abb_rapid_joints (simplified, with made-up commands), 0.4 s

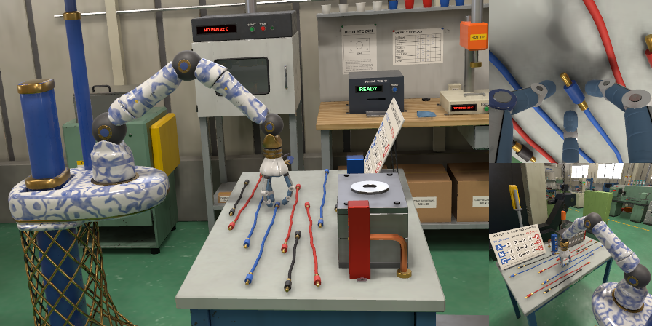R joints 2 49 -6 85 6 47 57, 592 -57 864, 0 0 -100, 38 -92 0, 40, tips 0 -28 147, 24 14 147, -24 14 146. Torso joints 559. Base. Camera 610 -2053 1525, -5 97 -26, 100 4 -6
MoveAbsJ [2.1,49.1,-6.1,84.9,6.3,46.6,56.9], v10, fine, tool0;
g_MoveTo 39.6;
Set_thumb [0.0,-27.8,146.8];
Set_index [24.2,13.9,146.7];
Set_middle [-23.8,14.0,146.5];
Set_torso [559.4];
Set_base [0.0,0.0,0.0];

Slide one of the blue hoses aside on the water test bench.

MoveAbsJ [2.1,49.7,-6.0,85.1,6.4,45.8,56.9], v20, fine, tool0;
g_MoveTo 40.0;
Set_thumb [0.0,-27.6,146.8];
Set_index [24.6,14.0,146.8];
Set_middle [-24.2,14.1,146.6];
